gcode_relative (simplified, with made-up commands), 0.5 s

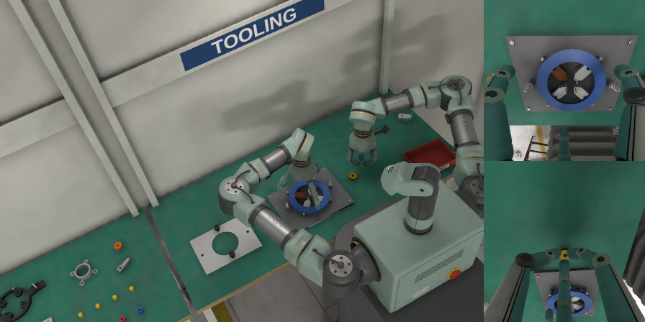R 468 -152 78, 0 1 -100, -82 57 0, 12, tips 0 -15 147, 12 7 146, -12 7 147. L 472 78 81, 0 0 -100, 49 -87 0, 142, tips 0 88 143, 75 -44 143, -76 -44 144. Base. Camera -482 547 1535, 62 -18 -76, -45 -88 -16

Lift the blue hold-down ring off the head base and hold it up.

T1 G91 G1 X0.0 Y0.0 Z0.0 A0.0 B0.0 C0.0 S12.6
T2 G91 G1 X-2.7 Y-5.1 Z0.2 A0.1 B0.0 C0.3 S142.1
